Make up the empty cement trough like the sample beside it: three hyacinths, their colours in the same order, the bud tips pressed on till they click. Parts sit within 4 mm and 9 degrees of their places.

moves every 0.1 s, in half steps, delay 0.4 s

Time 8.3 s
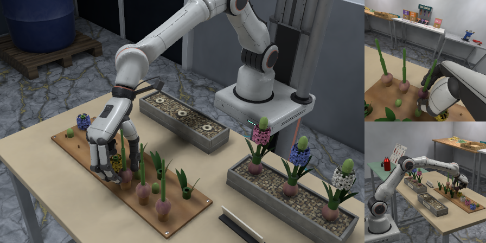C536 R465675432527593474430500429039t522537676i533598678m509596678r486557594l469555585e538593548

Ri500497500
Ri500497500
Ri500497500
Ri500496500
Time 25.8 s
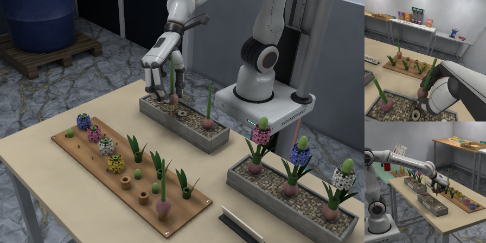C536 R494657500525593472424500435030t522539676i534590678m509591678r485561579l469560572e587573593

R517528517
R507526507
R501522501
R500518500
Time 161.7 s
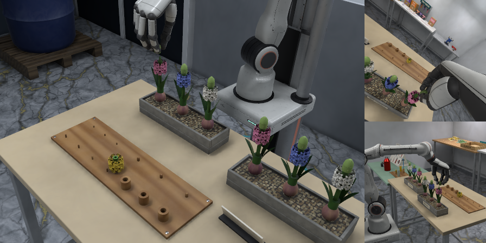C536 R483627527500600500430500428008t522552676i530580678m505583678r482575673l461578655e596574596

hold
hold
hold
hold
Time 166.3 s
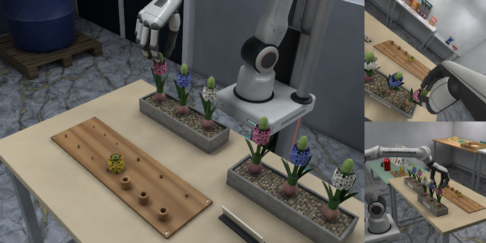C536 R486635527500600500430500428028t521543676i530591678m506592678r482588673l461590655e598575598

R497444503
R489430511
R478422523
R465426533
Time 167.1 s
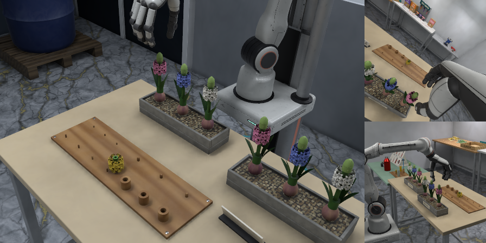C536 R483618529500600500430500428064t521524677i530609678m506609678r482609673l461613655e596574596

R486488514
R494494506
hold
hold
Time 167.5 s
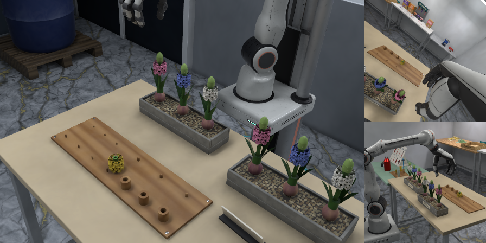C536 R476607536500600500431500428064t521524677i530609678m506609678r482609673l461613655e589573591

hold
hold
hold
hold
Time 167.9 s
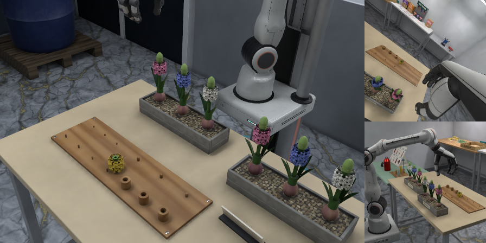C536 R473605539500600500430500428064t521524677i530609678m506609678r482609673l461613655e587573591

hold
hold
hold
hold
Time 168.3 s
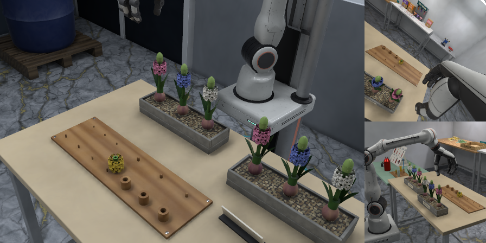C536 R473605539500600500430500428064t521524677i530609678m506609678r482609673l461613655e587573591

hold
hold
hold
hold
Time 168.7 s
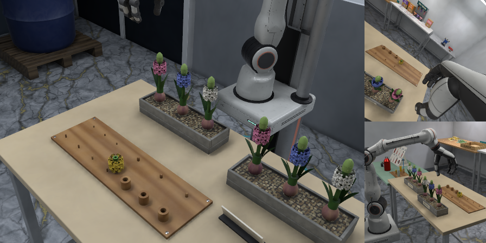C536 R473605539500600500430500428064t521524677i530609678m506609678r482609673l461613655e587573591

done
